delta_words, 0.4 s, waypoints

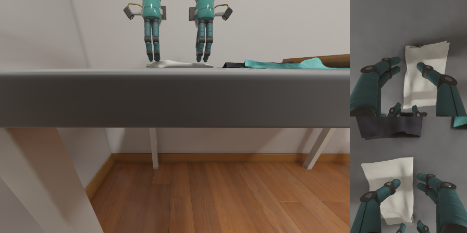R 89 -34 457, 0 100 3, 2 3 -100, 34, tips 0 -26 146, 12 25 147, -12 25 147. L -68 -35 454, 1 100 3, -1 -3 100, 34, tips 0 26 146, 12 -25 146, -12 -25 147. Base. Head 0 23. Camera 3, 0 39 92, 100 0 0

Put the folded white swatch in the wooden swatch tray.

R down 20 tipaway 0 close 1t500500500i500500500m500500500 L down 20 tipaway 0 open 1t500500500i500500500m500500500 B500500500
